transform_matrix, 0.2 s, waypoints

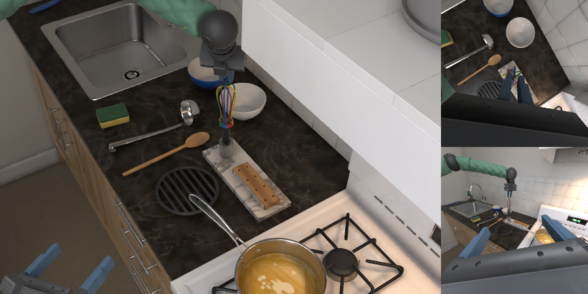R 650 -322 401, 48 87 -10, 85 -44 28, 110. L 930 285 305, 10 36 -93, 97 -26 0, 13. Camera 872 -853 1192, 3 70 -71, 100 -4 -1
right matrix: -0.199 0.852 0.484 0.650 0.222 -0.442 0.869 -0.322 0.955 0.280 -0.101 0.401; gripper: 0.110
left matrix: 0.239 0.966 0.099 0.930 0.896 -0.258 0.362 0.285 0.375 0.003 -0.927 0.305; gripper: 0.013

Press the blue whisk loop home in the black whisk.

right matrix: -0.199 0.852 0.484 0.650 0.222 -0.442 0.869 -0.322 0.954 0.281 -0.101 0.401
left matrix: 0.238 0.966 0.100 0.930 0.896 -0.258 0.361 0.286 0.375 0.003 -0.927 0.308; gripper: 0.000
